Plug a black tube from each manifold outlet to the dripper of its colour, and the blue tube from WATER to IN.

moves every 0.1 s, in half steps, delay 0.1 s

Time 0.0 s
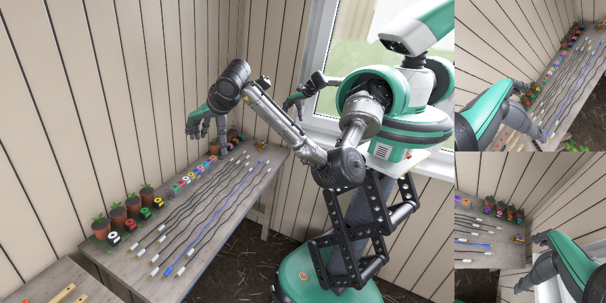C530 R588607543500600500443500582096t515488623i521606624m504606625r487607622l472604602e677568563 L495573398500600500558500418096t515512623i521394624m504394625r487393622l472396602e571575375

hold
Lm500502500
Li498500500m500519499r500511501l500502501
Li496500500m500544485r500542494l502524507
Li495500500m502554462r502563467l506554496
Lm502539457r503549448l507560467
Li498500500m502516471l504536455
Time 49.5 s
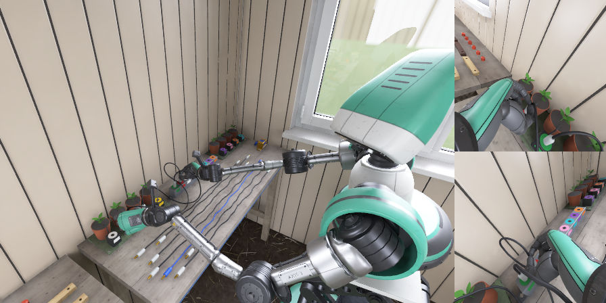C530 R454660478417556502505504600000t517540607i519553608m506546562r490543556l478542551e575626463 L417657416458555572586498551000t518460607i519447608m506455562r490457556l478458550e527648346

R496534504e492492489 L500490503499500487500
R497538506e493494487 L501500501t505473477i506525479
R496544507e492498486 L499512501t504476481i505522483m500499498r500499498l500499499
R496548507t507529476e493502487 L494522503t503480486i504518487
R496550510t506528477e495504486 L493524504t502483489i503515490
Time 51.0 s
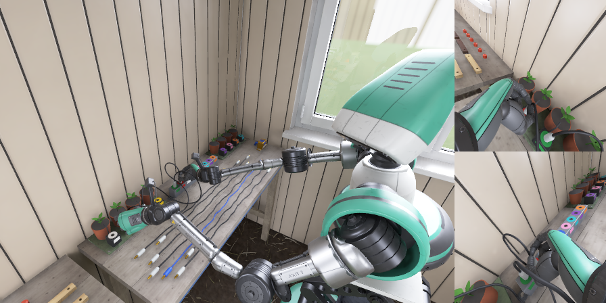C530 R453662478416555502505504600000t517541605i520555606m506546562r490543556l478542551e573623461 L418657416462558572586493551000t518460607i519447608m506454563r489456555l477458550e526647347

L489494508501500510500t506471475i507526477e502502493
R496542507 L491508508501500510500t505474479i506523481m500500499
L493516504t504478483i505520485m500500498r500499498l500499499
L493520504t503481487i504517488
L491524503t502483489i503515490r500500499l501500500
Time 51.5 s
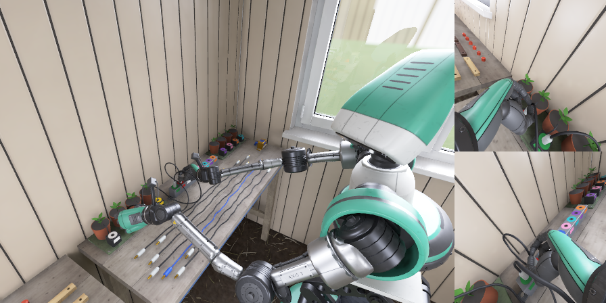C530 R453662478417555502505504600000t517541605i520555606m506546562r490543556l478542551e573623462 L418656416459555572586497551000t517461608i519447609m506454561r489456554l477457549e526648346

L493526504m500500501r500500501
L493526504
L493524504t502482487i503516488r500500501
Lt503479485i504519486l501500501
Lt504476482i505521483m500500501
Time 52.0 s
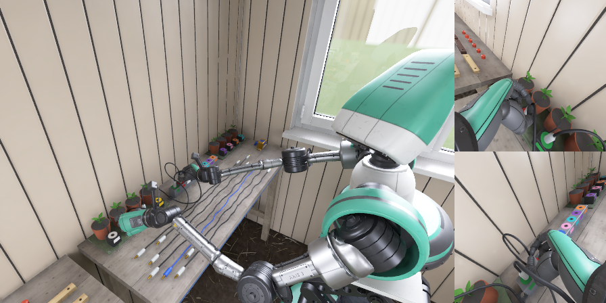C530 R453662478416555502505504600000t517541605i520555606m506546562r490543556l478542551e573623461 L418659417458555573586497551000t518461608i519447608m506454562r490456555l478458550e527648346

Lt504474479i505523481
Lt506471475i507526477
L490522504t506470473i507527475
L487530504
L487536504
L487544504
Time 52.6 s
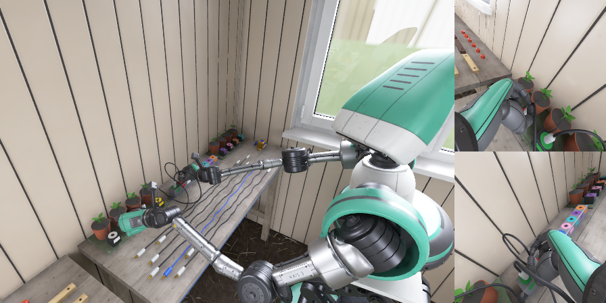C530 R453662478416555502505504600000t517541605i520555606m506546562r490543556l478542551e573623461 L417659417458554573586498551000t518460607i519447608m506454563r490456556l478458551e527648347

L487548504i507527476
L487548504
L486550503
L486554503
Lt505470475
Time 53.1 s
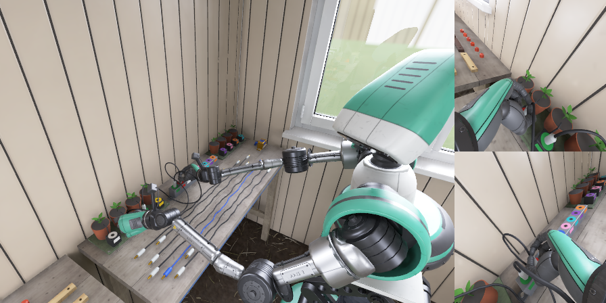C530 R453662478416555502505504600000t517541605i519555607m506546562r490543556l478542551e573623461 L417661417458553573586498551000t518460607i519447608m506454563r490456556l478458551e527648348

hold
hold
R493530507t506526480i506474480m500499501 L486538503t505472478i506524480m500501501r500501501l500501501
R493518507t503514491i503485491m500499505r500498503l500499501e500490508 L487522504t502484489i503513490m500501504r500502504l501502503
R493508507t501497500i499502499m500500507r501496505l501498506e500486511 L487510504t500501498i499496498m500503506r500502507l501502506
R496500504t501489501i499511501m500499510r500498508l501497506e503492511 L492500500t499510500i498488500m500501509r500501505
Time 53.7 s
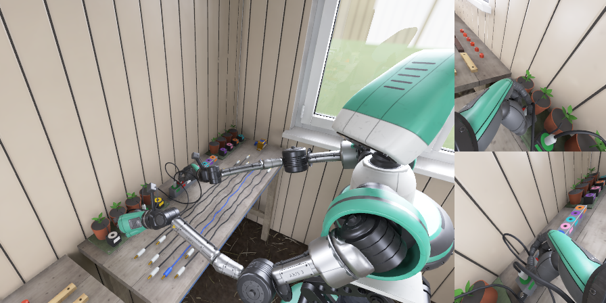C530 R453661478417556502505504600000t517540606i519554607m506544565r490542558l478541552e573622463 L416661417458555573586497551000t518461606i519447607m506456565r490458558l478459553e526647348

R510496502t501488502i498513501m500499507l501499506e514508523 L500494489t500511502i498486501m500500507
R530488499t500493502i499505501m500499504 L510490476499500501500t500506502i499494502r500500502l500500502
R557482498501500499500t500495500i499503500m500500502r500500502l500500502 L525486462493504501500t500506501i499496501m500500502r500500502
R575472494503496494500t499494500i499505500m500500501l500500501 L533486457486508500500t499506500i499495500r500500502l500500502e507504444
R585458493504492490500 L529488461477512500500
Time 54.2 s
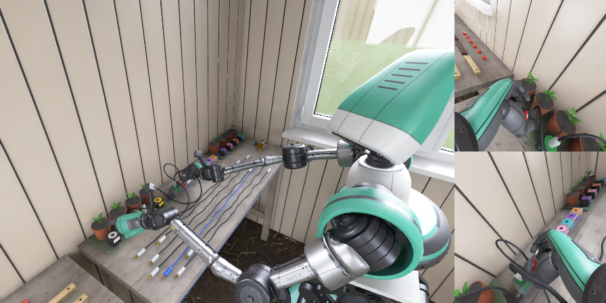C530 R458659478418557502506504600010t517529607i518565608m506543574r490541565l479539559e578624471 L418659413459557572586498551010t517471607i517435608m506457573r490459564l478460558e528649343

R586448492506490483500 L523490472472516499500t500502499r500501501
R585446496509486478500i500501500e553476569 L517492481469518497500i500499500r500501501l501501501
R581448506510482473500e550466563 L516492485468518498500
R570462518513480471500e546466553 L514492486468518498500
R557472528512480469500e542468543 L516492488469518499500
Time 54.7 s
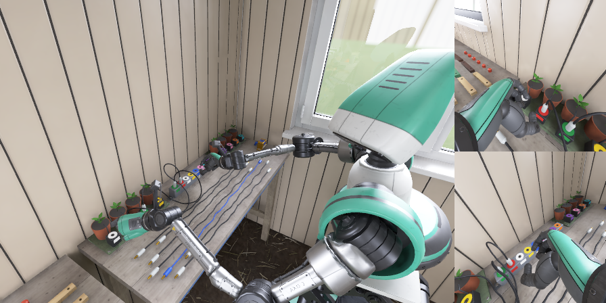C530 R481646478428570498494497600018t517524607i517570608m506543574r490540566l479539559e594618492 L424657405469575559593509537018t517476606i517430607m506457574r490459566l479461560e525645332

R547484535513480468500e536470535 L513492488469516499500
R540490542513480468500e532470530 L514494489468516498500
R533498546513478468500 L512492489468518498500
R530502549513478468500 L514496489468518498500
R526504550513480468500 L512494489469518499500
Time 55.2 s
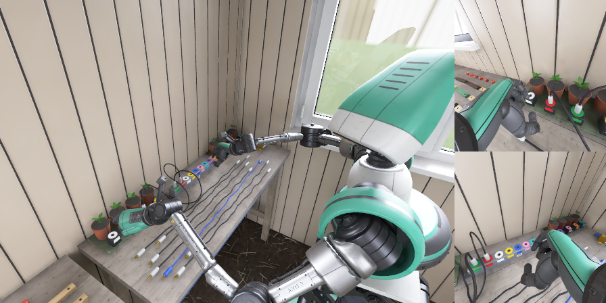C530 R493643488451587496474490596018t517524607i517570608m506543574r490540566l479539559e602611499 L428655401477589540597516519018t517476606i517430607m506457574r490460566l479461560e521640328

R523504550513480468500 L513496490469516499500
R523508550513480468500 L512500489469516497500
R522508551515480469500 L513502490469518497500
R522510551513480471500e510478507 L510502490468518498500
R522508551513480471500 L509504492469518499500
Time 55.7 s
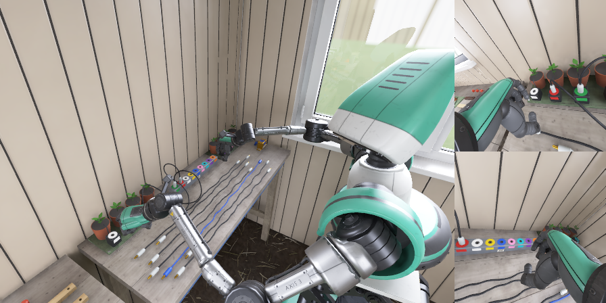C530 R499645499474597500456489589018t517524607i517570608m506543574r490540566l479539559e605608501 L431655398483597520598517501018t517476606i517430607m506457574r490460566l479461560e519637328

R522508551515480469500 L509506492469516499500
R522512551513480468500 L510510493468516498500
R520512550513480468500 L507510493468516498500
R522512548515480469500 L506512494469518499500
R523514547515478469500 L506516494469518499500
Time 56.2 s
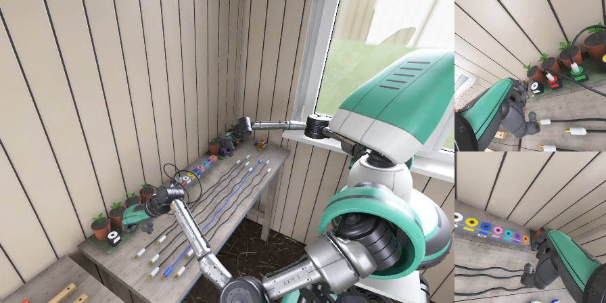C530 R506648513501600509439494579018t517524607i517570608m506543574r490540566l479539559e606604502 L433656395484599494597514482018t517476606i517430607m506457574r490460566l479461560e517633329

R525518549513478471500 L506518494469518499500
R526522550513480471500 L506520494469516499500
R527528549515480469500 L504520496469516499500
R529534544513480468500e496496499 L504522496468518498500
R530542543513480468500 L504522496468518498500
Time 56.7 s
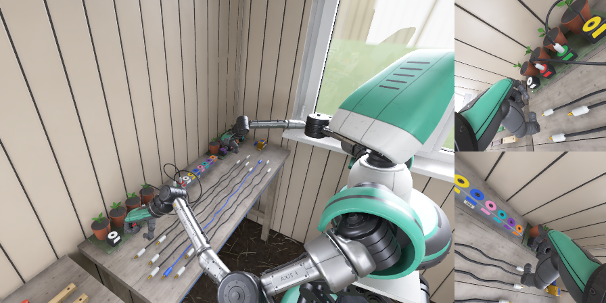C530 R513652526524594523425504566018t517524607i517570608m506543574r490540566l479539559e606603502 L434661393482594470593506464018t517476606i517430607m506457574r490460566l479461560e515631331

R533548543515480469500 L503522494469516499500
R536556540513480471500 L504522496470516498500
R533552535512484475500 L504518496475514500500
R526542525509488480500 L503512497480512500500
R515522513506492489500
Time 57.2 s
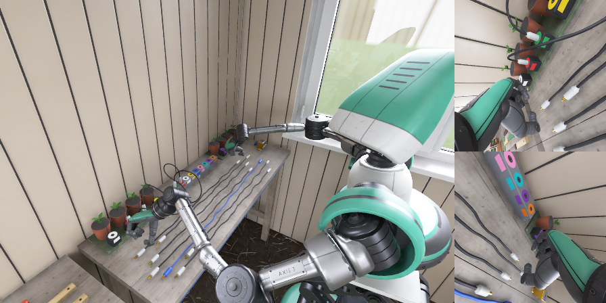C530 R522664536543582538418518553018t517524607i517570608m506543574r490540566l479539559e606605502 L435666391477583449587494451018t517476606i517430607m506457574r490460566l479461560e515631333

hold
L500500500500500500500
hold
R499502499t500503499i500497500 L501504501t500498500i500503500
R497518494t501505499i501495500 L501518504t500495500i500505500
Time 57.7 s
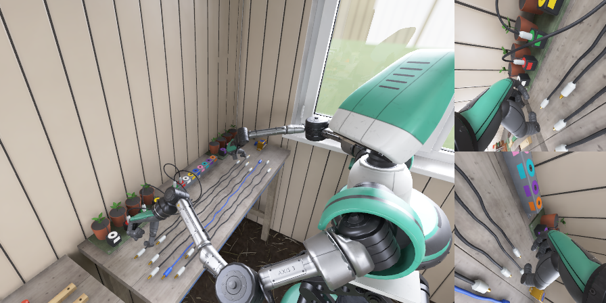C530 R524667538546579542417521551018t517524607i517570608m506543574r490540566l479539559e606606502 L435666391476580446586491449017t517476606i517430607m506457574r490460566l479461560e514631334

R496536490500498500500 L503536509
R495550489500496500500i500497500 L504550513i500503500
R493552490t500499500i500499500 L504554513t500501500i500501500e505510511
R496542493t500503499i501494498m500500499r500500499l500500499 L503544509t500497499i501506498m500500499r500500499l500500499
R497528497t500500501i500498500m499500500r500500501l501500500 L501528501t500501500i500502500m500499500r500500501l500499500
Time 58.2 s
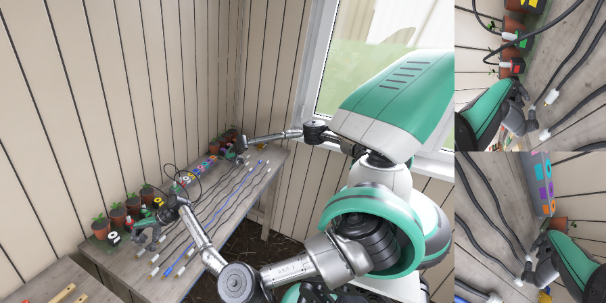C530 R523678536545579542416521550010t517529606i518563607m506543574r490540566l479539559e604611500 L436678393476580446586491449010t517471606i518436607m506457574r490460565l479461560e516633337

R497514500501498504500t500501500i500499500m499500500r500500501 L501514499t500499500i500501500r500500501l500499500
R497510500503498509500t501507498i501494498m500500498r500500498l500500499 Lt501493498i501506498m500500498r500500499l500500498
R496512501507500513500t501514494i502489495m501500497r500500497l500500497e511500506 Lt502484494i503514494m500500497r500500497l500500497
R496512501510500516500t502518491i503485492m501500497r500500497 L500508500t503478488i504520488m500500497r500500497
R497510500t500496503i499506504m500500502r500500502l500500502 Lt502484492i502514493m500500497r500500497l501499498
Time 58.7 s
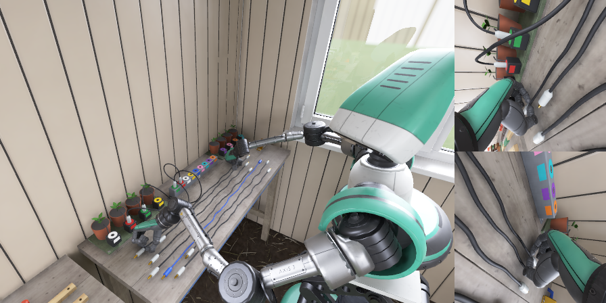C530 R522679537539580546414513550000t518538603i519555604m506543571r490540564l479539557e605611500 L436679393475580446586492449000t519462603i520446603m506456571r490460564l478460557e516634337

R499508499501500504500t500498502i500500503r500500502l500500502 Lt503478486i504519487m500500497r500500497l501499498
Rt501510495i502490496m500501500r500501500l500501500 Lt503478485i504521486m500500497r500500497l501499498
R500508500t503523485i504481488m500500497r500500497l501500497 Lt503478483m500500497r500500497l500500498
Rt503526481i505478484r500500497l501501497 Lt504477482i506523483m500500497l500500498
Rm500500497r500500497 Lt504476481i506524482m500500497r500499497l500500498
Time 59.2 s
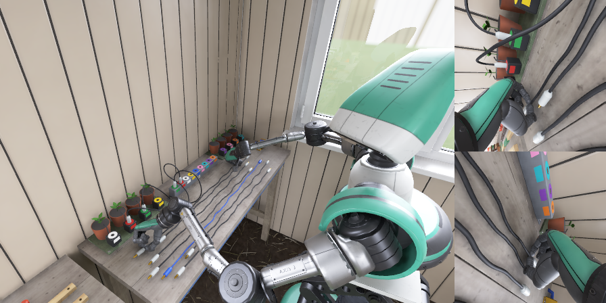C530 R521679537535581547414508550000t519538604i519553604m507543571r490540563l479539557e606611501 L436679394475581446585492449000t518460604i519445605m507456566r490460560l479459554e516634337

Ri505478484m500500497r500500497l500500498 Lt504475481m500500497l500499498
Rt504526480i506477483m500500497l500500498 Lt504475480i506525481m500499498l500499498
Rm500500497r500500497l500500498 Lr500499499
Rt504527479i506476482m500500497l500501498
Rt504527478m500500497r500501497l500501498 Lr500499499
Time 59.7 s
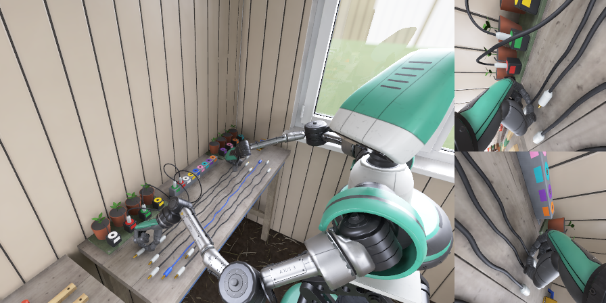C530 R521679537535581547414508550000t518539606i519553606m507543566r490540559l479540553e606611501 L436679394475581446585492449000t518460605i519446606m507455563r490458557l478458551e516634337

R501510501i506476481m500501498l500501498 Lt504474479r499499499
Rt504527478m500501498
R501508501m500501499r500501499l500501499 L496506496
R501502501 L496500496i506526480
R501494501r499502499 L497492497
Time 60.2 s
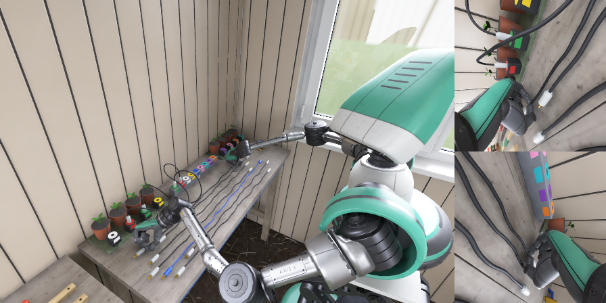C530 R521679536536581547414509550000t518539606i519553606m507545563r490542556l478542551e606611501 L436679394475581446585492449000t518459605i519445607m507455563r490457556l478458551e516634337

R503484503i506475480 L497482497
R503468503t504526478i506476481 L499466499t504475479i506526480m500500499
R501456501t503523482i505479485m500501498r500501499l500500499 L501454499t503478483i505523484m500499498r500499499l500499499
R501454501t502520486i504482488r500501498l500501499 L501454499t503482487i504520488m500499498r500499498
R501460501t502519487i504483489r500501499 L499462499t503482487i504518488
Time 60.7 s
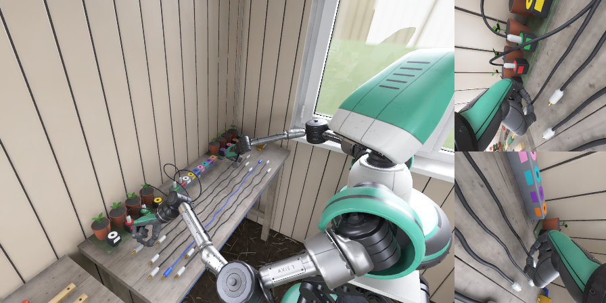C530 R521672537536581547414509550000t518539607i519553607m507546561r490544555l478542550e607608502 L436671394476581446585492449000t518460607i519447608m507454561r490457555l478457550e515632336

R501474501t503522484i505480486 L499474499t503478484i505521485m500500501r500499500
R501488501t503525481i505478484m500500501r500500501l501499501 L500486497t504475481i506523482r500500501
Rt504528478i506477481 L500496497t504473478i506525479l501501501
Rt505530474i507475477 Lt505471475i507526476
hold
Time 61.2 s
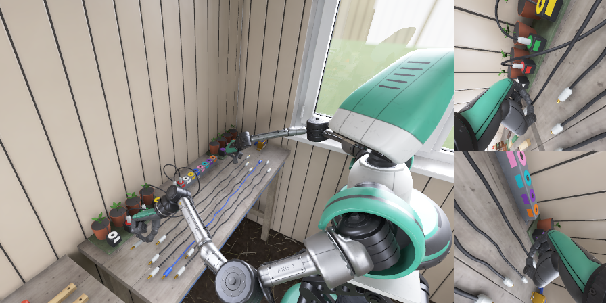C530 R521668537536581547414509550000t518538607i519552607m507546562r490544556l478542551e608607502 L436667394476580446585491449000t518460607i519447608m507454562r490457556l478458550e514630336

hold
hold
hold
R499480490498504507500 L497496497508496500500
R496458479494508514500e511482509 L494490494517490500500
R492434466490514524500e515476510 L492484491525486500500i507527476
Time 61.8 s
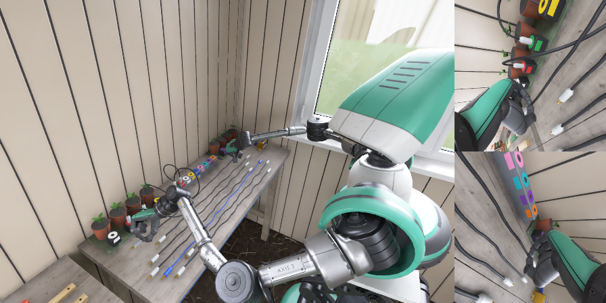C530 R521666535534582546415507551000t518539607i519552607m507546562r490544556l478542551e608607502 L435666393477582448586493450000t518460607i519447608m507454562r490457556l478458551e514630336

R491424456485518528500t505530474e517478509 L490480490530482499500t504474479i506524480
R485422453485518531500t504528477i506476480e514480506 L487476490534480501500t503477483i505522484m500500498r500499498l500499499
R482430453485518531500t505530474i507474477 L490478490534480501500t503481487i504518487
R480442456485518531500t504529475i506475478 L490478490534482501500t502484490i503515490m500500499
R477452456485518531500t504526480i506478482m500500499r500500499l500500499 L489478491534482501500t502484489m500500501r499500500
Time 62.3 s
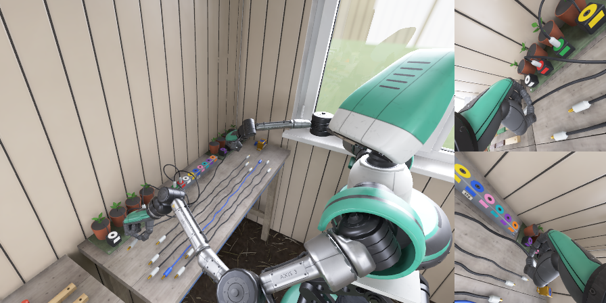C530 R516647523515594530424491565000t518539608i519552608m507546562r490544556l478542551e612601505 L433661392484594472594506466000t518461608i519447609m507454560r490456554l478457550e515631330

R474464459485518531500t503522484i505481486m500500498r500501498l500501499 L487478490534480501500r500500501l500501501
R471470458484518532500t502518487i504484489 L489478491534480501500
R470476460484520532500t502517488i503485490m500500501 L489478491534480501500m500500501
R470478460485520531500r500499500l500499501 L490478490533480499500
R470484460485518531500r500499501e486504494 L490478490533482499500l501500500
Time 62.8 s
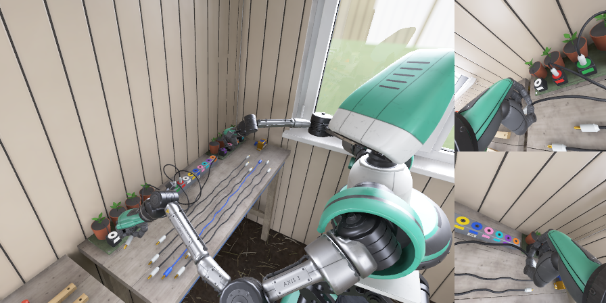C530 R508640513494598518439482577000t518538608i519552608m507546561r490544554l478543550e611602504 L430657391486599496598513484000t518461607i519447609m507454562r490456555l477458550e517632327

R468488461485518531500e486504494 L490478490532482502500
R467490463485518531500 L490478490532480502500e507504482
R465490461485518531500 L489478491534480501500
R465492461485518531500l501500500 L489476491534480501500r500501500
R465494461485518531500 L489480491534482501500
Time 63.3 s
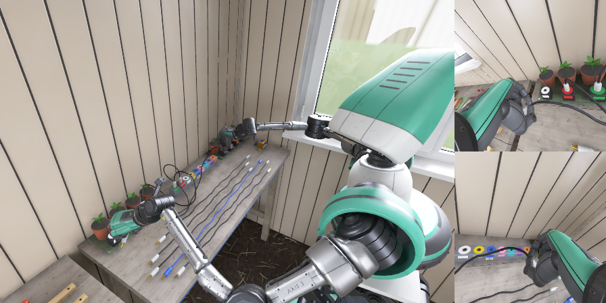C530 R499637503470595509458479588000t518538608i519552608m507546562r490543555l478542550e606604502 L427651389484596522599515505000t518461607i519447609m507454562r490456555l478458550e518634323

R464494463485518531500m500499501 L489480491534482501500
R464494463485518534500 L489480491534480501500
R464498463485518534500 L490482493534480501500
R464500463487518532500e472518480 L489484494534480501500
R462506464485518531500e469518477 L487488496534480501500
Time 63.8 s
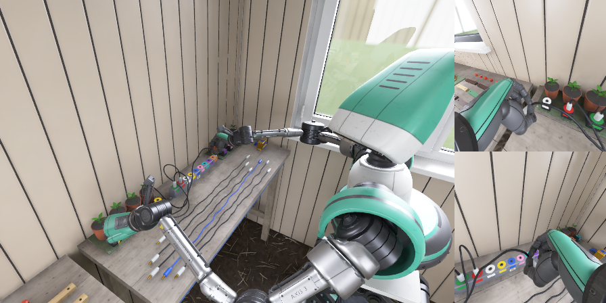C530 R489636493445584504478481596000t518538608i519552608m507545563r490543555l478542550e601610498 L424646388478586546596511526000t518461607i519447609m507454562r490457556l478458550e521637321

R460512467485518531500 L486492494534482501500
R458528471485518531500 L483498494534482501500
R455540477485518531500 L479506498533480499500
R456562486487516527500t502519487i503484489 L474524505533480499500
R459572495490514524500e475538463 L470542509531482501500
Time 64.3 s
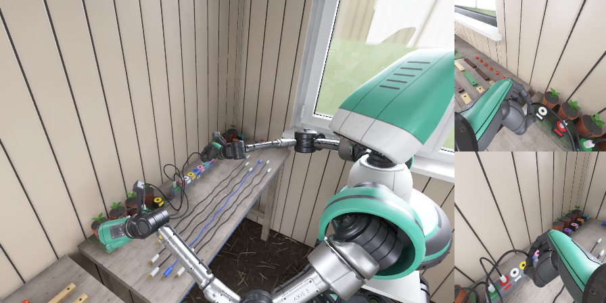C530 R477642486426567505498491600000t518538608i519552608m507545563r490543555l478542550e593617491 L419645388469569565590500543000t518461607i519447609m507454562r490457556l478458550e524642323

R466570499493510518500t503522485i504482487 L469552511524486502500t502482488i503516488
R476554501496506513500t503525482i504480484 L474546511517490500500
R487530501497504506500t504527479i506478481 L487526507510494502500t502483488
L497508503t502484489i503515489
R501498499t503523483i504481485m500501499r499501499 Li503515490
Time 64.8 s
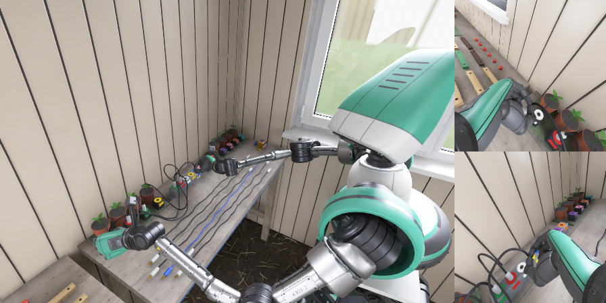C530 R470655486419558507506496600000t518538608i519552608m507545563r490543555l478542550e588624483 L413655391462557572586493551000t518461607i519447609m507454562r490457556l478458550e526646330

Rt502519487i503484489m500501498l500501499
Rt502517488i503485490m500500499
Rl500500501
Rm500500501r500500501
R499498501 L499498501
R487498501500500503500 L494498511504500499500
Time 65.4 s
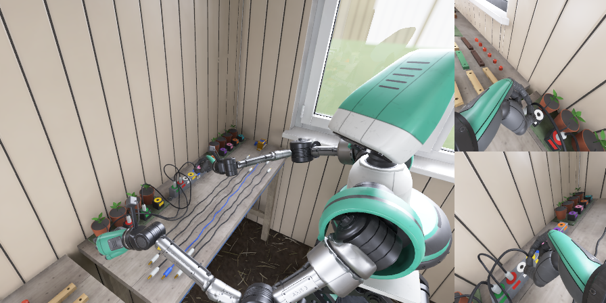C530 R470655486419559507506496600000t518538608i519552608m507545562r489544555l477542551e588624483 L413655391462557572586493551000t518461607i519447609m507454562r490457556l478458550e526646330

R473500501 L488500522507498499500
R463500502 L484502532509498497500
R460500502501500501500 L482504536510500496500
R462500501500500503500 L482502536511500497500
R467500501t502520485i503483487 L485502531510498499500
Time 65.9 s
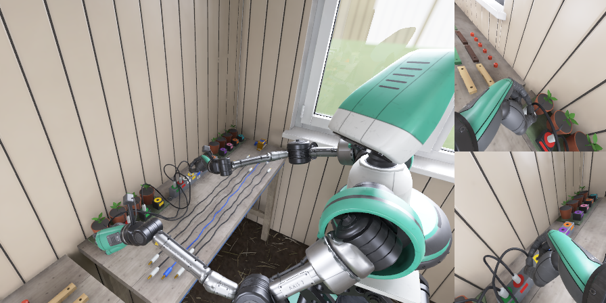C530 R463655487418557507506496600000t518538608i519552608m507545562r489544556l477542551e582623476 L410655398463553576585487551000t518461607i519447609m507454562r490457556l478458550e524645337

R479504504t502520486 L490506521
R490508504t502517488i503485490 L494508508
R497512503 L497512503
R499512501 L499512499
R500514500 L500512500e499498493
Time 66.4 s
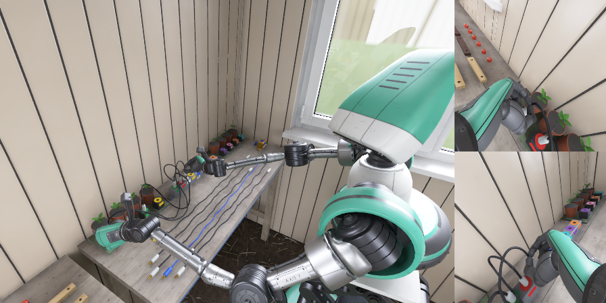C530 R458657487418557507506496600000t518538608i519552608m507545562r489544556l477542551e579623473 L407657402462551577585486551000t518461607i519447609m507454562r490457556l478458550e523644341

R500514500 L500514500e499500493
R501516499e499500499 L501516499e500502497
R500516500t502519487i503484489 L501518499t503481487i504518487e504504501
R500512503t503522484i504482486 L500518500t503478485i505520485
Rt503524482i505479484 Lt504476482i506522482
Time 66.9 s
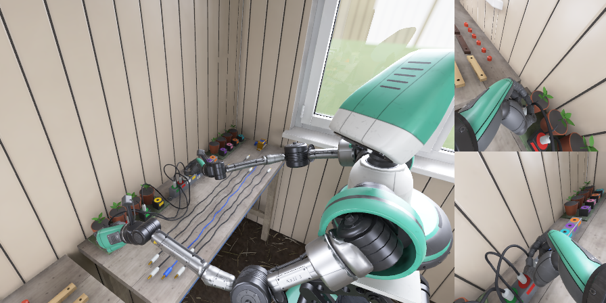C530 R459660487418556507506496600000t518538608i519552608m507545562r489544556l477542551e579623472 L408659401462550577585486551000t518461607i519447608m507454562r490457556l478458550e523644340

Rt504527479i505477481 Lt504473479i506524479
Rt504529476i506476478 Lt505471476i507526477
R499510501t505531473i507474475 Lt505470474i507527475
R499514501 L499518501
R496522501 L497526500
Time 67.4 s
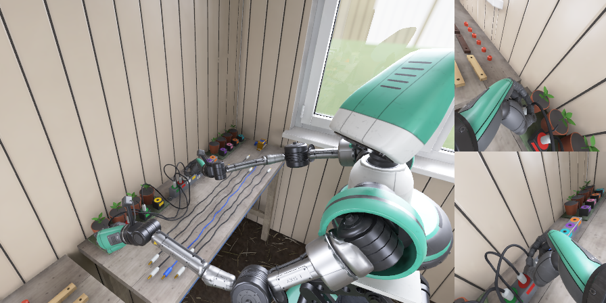C530 R458660487418556507506496600000t518539608i519552608m507545562r489544556l477542551e579624472 L408659401462550577585486551000t518460607i519447608m507454562r490457556l478458550e523644340

R496526504 L496532501
R494532503i507474476 L494538503
R493534504 L494544503
R493534504 L494548503t505471475
R491538506 L493552501
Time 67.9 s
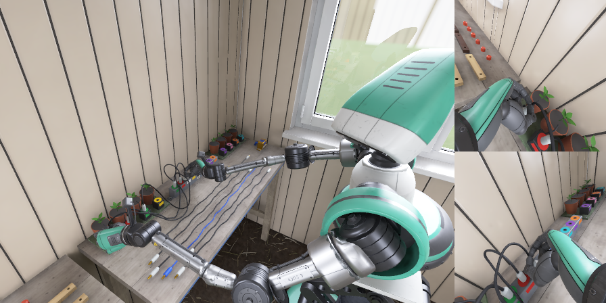C530 R458661487417555507506496600000t518539607i519553607m507545562r489544556l477542551e578624470 L407660402461549578585487551000t518460607i519447608m507454562r490457556l478458550e523643341

R491540506 L491546503
R493542507t505529475 L490548501
Ri507473478
hold
hold
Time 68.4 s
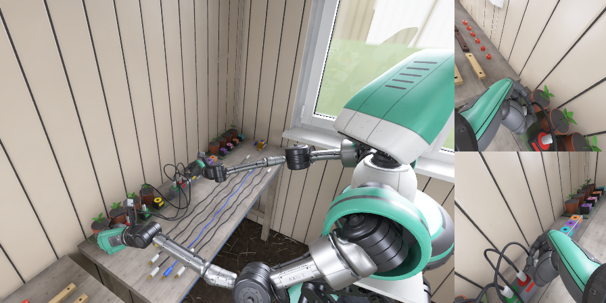C530 R458662487417555507505496600000t518540607i519553606m507545562r489544556l477542551e578624469 L407661402461549578585487551000t518460607i519447608m507454562r490457556l478458550e523643342

R493528507t504527479i506476482m500499501r500499501l501499501 L493532501t504473478i506524479m500501501r500500501l500500501
R490516507t502514491i503488492m500499505r500500503 L493518501t502486489i503511490m500501505r500501504
R490508507t499496498i499505500m500499507r501496506l502497505 L491508503t500503498i499495498m500502510r500502509l501502505
R496500504t499490501i498512501m499499509r501496506l500498504 L494498500t500510501i499488500r500501506l501503508
R513494502t499489502i498514502m499499507r500498506l500499503 L503492486t499512503i498486502r500500502
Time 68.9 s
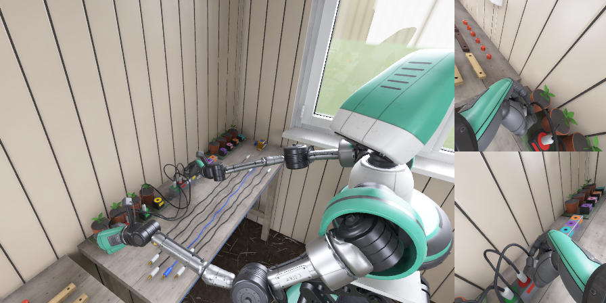C530 R458662487418557507506496600000t518536605i519558606m506544570r490540562l479539555e578624470 L407661402462551577585486551000t518464605i519442606m507457571r490459563l479460556e523644341

R534488498t499493502i499506502l500500502 L513486471499502501500t499506502i499495502m500500502r500500502
R559478495501498499500t500495499i500504500m500500502r500500502e546502562 L528484462490506501500t499506500i499496501m500500502
R578468494503496494500t499494500i499505500r500500502l500500502e557496573 L537482464482512501500t499506499i499495500
R586454494506494489500t499495500e562486573 L539486479475516500500t500505499r500501501
R589444495507490485500l500500502e562478568 L534488495467520501500r500501501
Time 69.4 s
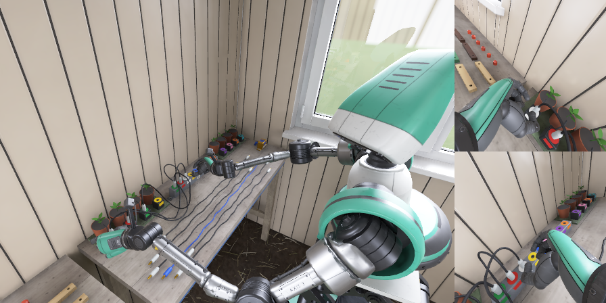C530 R470657486419559507504495600016t517525607i517569608m506543574r490540566l478539558e586625481 L412658395465557574587491548016t517476607i517432608m507457574r490459565l479461559e525646333

R588440502510488479500e562468565 L531490506465520501500
R586446511512484472500l501500501 L530492508465520501500
R577458525513482468500 L530492510466520499500
R566470537513482468500 L527490510465522501500
R556484546515482466500 L527490510465522501500
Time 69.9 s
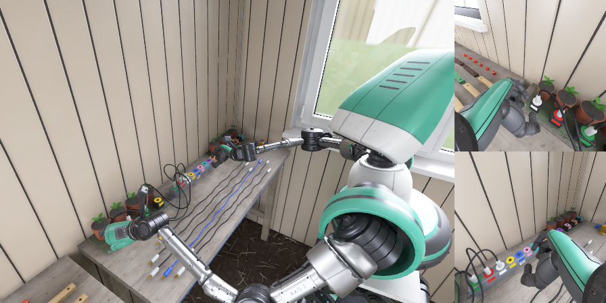C530 R491644489433574504490485598018t516523607i517570608m506543574r490540567l479539559e602618497 L421656396477577559594503533018t517477606i517430608m507457574r490460566l479461559e523642327

R547494552515482466500 L527492510465520501500
R540498556515480466500e539466523 L528492512466520499500
R537502556515480466500e534468520 L528494512466520499500
R534504559515482466500e529472516 L528496512465520501500
R531510559515482466500e525480512 L528500512465520501500
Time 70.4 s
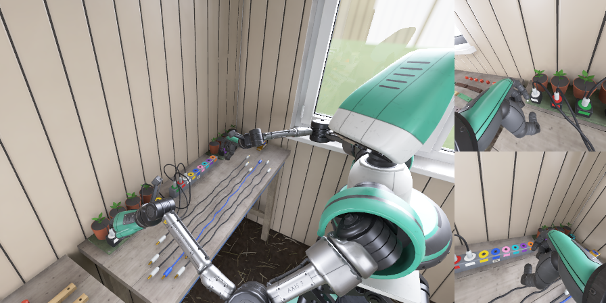C530 R503643502456590505468479593018t516523607i517570608m506543574r490540567l479539559e613610504 L428654397485592536599512513018t517477606i517430608m507457574r490460566l479461559e520638327

R530506560516482468500 L525498512466520502500
R531508559516482468500 L525502512467520501500
R531508559515482466500 L527506510466520499500
R529508559515482466500 L525506512465520501500
R530510560515482466500 L525510512465520501500
